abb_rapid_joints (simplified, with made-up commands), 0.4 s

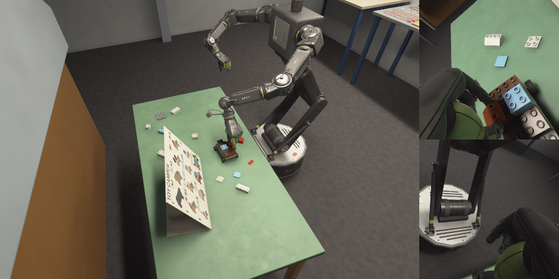R joints 70 56 -89 95 114 -83 -104, 367 -241 875, 1 0 -100, -74 67 -1, 26, tips 15 19 125, 15 75 125, 6 44 74, -10 40 66, -22 39 60. L joints 64 35 -78 53 41 -91 118, 565 425 818, 0 1 -100, 10 -100 -1, 14, tips 16 -28 124, 16 -68 125, 7 -45 62, -10 -43 56, -22 -41 51. Torso joints 456. Base. Camera 910 1311 1773, -18 -70 -69, -95 29 -5
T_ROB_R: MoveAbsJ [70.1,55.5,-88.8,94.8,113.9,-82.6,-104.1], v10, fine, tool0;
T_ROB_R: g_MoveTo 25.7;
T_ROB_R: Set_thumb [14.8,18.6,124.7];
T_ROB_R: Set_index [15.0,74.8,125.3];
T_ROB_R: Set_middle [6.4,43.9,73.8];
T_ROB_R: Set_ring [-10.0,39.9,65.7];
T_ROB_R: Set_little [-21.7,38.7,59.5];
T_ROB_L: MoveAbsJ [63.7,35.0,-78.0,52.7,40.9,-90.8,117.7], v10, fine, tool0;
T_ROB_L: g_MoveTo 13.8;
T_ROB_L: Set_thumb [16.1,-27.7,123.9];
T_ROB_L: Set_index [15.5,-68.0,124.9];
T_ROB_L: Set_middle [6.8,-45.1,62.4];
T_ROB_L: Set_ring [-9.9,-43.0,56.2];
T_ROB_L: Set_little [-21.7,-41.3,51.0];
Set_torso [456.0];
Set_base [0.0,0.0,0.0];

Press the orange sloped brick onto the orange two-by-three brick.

T_ROB_R: MoveAbsJ [70.2,55.0,-88.8,94.2,114.0,-82.8,-104.1], v10, fine, tool0;
T_ROB_R: g_MoveTo 25.9;
T_ROB_R: Set_thumb [14.7,18.6,124.7];
T_ROB_R: Set_index [14.9,74.6,125.3];
T_ROB_R: Set_middle [6.4,43.9,74.0];
T_ROB_R: Set_little [-21.5,38.7,59.5];
T_ROB_L: MoveAbsJ [62.3,34.1,-77.9,50.6,40.6,-88.5,118.0], v30, fine, tool0;
T_ROB_L: g_MoveTo 0.4;
T_ROB_L: Set_thumb [18.0,-50.5,116.1];
T_ROB_L: Set_index [18.8,-44.9,117.0];
T_ROB_L: Set_middle [6.8,-44.3,63.0];
T_ROB_L: Set_ring [-10.0,-43.2,56.1];
T_ROB_L: Set_little [-21.3,-41.3,50.9];
Set_base [0.0,-0.1,0.0];
